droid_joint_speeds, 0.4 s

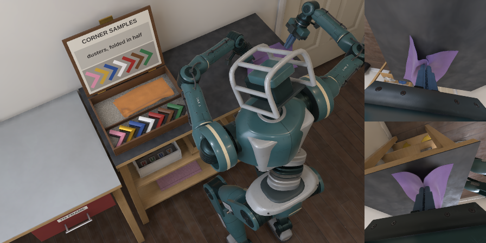R joints 69 75 -60 85 109 -93 -76, 446 -416 72, 4 43 -90, -100 6 -1, 2. L joints 100 -9 -100 65 113 -60 -23, 451 -208 73, -1 -42 -91, 100 -6 1, 3. Torso joints 263. Base. Camera -604 589 1521, 53 -21 -83, -47 -88 -8

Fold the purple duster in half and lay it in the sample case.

[0.48, -0.12, 0.05, -0.11, 0.04, -0.45, 0.23, 1.00, 0.29, -0.01, 0.22, -0.15, 0.20, -0.33, -0.04, 0.95, 0.004, 0.000, 0.000, 0.000]
